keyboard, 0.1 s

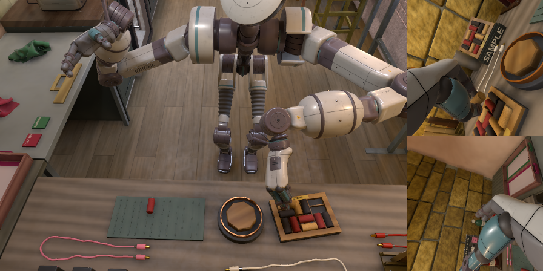R -369 526 724, 28 -15 -95, -89 32 -32, 119, tips 21 -14 152, 30 130 154, 6 130 155. L 225 865 415, 43 84 -33, 32 20 93, 7, tips 21 -39 153, 24 -78 155, 9 -56 79. Base. Camera 981, -3 78 62, 100 4 0

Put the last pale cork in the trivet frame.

L> d19 f5 w3 k1 q4 x7
